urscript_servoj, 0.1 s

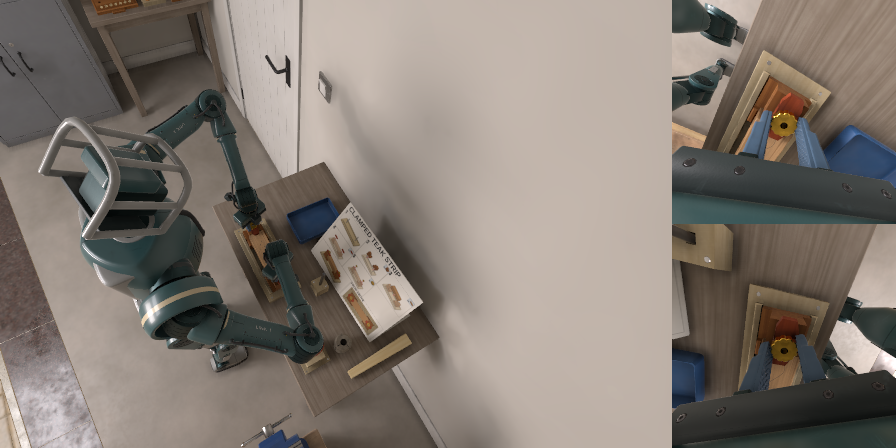R joints 62 38 -92 118 -118 84 146, 333 -117 906, -1 -1 -100, -90 -44 1, 31. L joints 96 25 -131 118 -105 54 -156, 333 106 907, 1 1 -100, 96 29 1, 31. Torso joints 502. Base. Camera 172 -546 2189, 31 35 -88, 86 -50 10
servoj([1.0891, 0.6716, -1.6136, 2.0592, -2.0551, 1.4618, 2.5410]) # right
rq_move(184) # right
servoj([1.6809, 0.4324, -2.2849, 2.0659, -1.8410, 0.9487, -2.7258]) # left
rq_move(184) # left
set_torso([0.502])
set_base([0.000, 0.000, 0.0000])

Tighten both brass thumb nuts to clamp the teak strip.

servoj([1.0877, 0.6717, -1.6120, 2.0606, -2.0618, 1.4530, 2.5405]) # right
rq_move(140) # right
servoj([1.6818, 0.4315, -2.2852, 2.0673, -1.8420, 0.9488, -2.7316]) # left
rq_move(140) # left
set_base([0.000, 0.000, -0.0001])
